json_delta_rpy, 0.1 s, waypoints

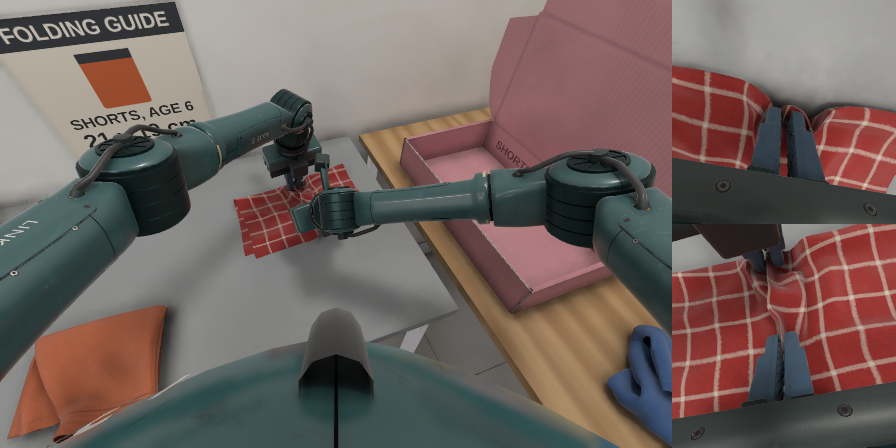R 567 53 806, 64 29 -71, 43 -90 2, 4. L 656 96 807, 20 8 -98, 44 -90 1, 8. Base. Head 0 50. Camera 107 0 1313, 64 0 -77, 0 -100 0

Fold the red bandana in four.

{"right": {"position": {"x": -20.0, "y": -5.0, "z": 35.0}, "rotation": {"roll": 0.3, "pitch": 0.3, "yaw": 0.0}, "grip": 0.22}, "left": {"position": {"x": 0.0, "y": 0.0, "z": 40.0}, "rotation": {"roll": 0.7, "pitch": -0.5, "yaw": -0.4}, "grip": 0.22}, "base": {"forward": 0.0, "left": 0.1, "turn_left": 0.0}, "head": {"pan": 0.2, "tilt": 0.0}}
